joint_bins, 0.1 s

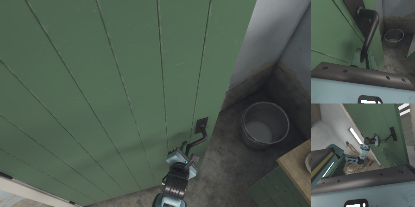R joints 75 41 -30 114 -54 58 -19, 439 -78 1190, -7 99 -7, 94 4 -34, 110. L joints 40 23 8 118 23 -78 -37, 580 377 964, 84 0 -54, -35 -76 -54, 16. Torso joints 430. Camera 238 339 2143, 38 15 -91, 26 -96 -5

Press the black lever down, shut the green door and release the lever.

128 128 128 128 128 128 128 255 128 127 128 127 129 129 129 1 128
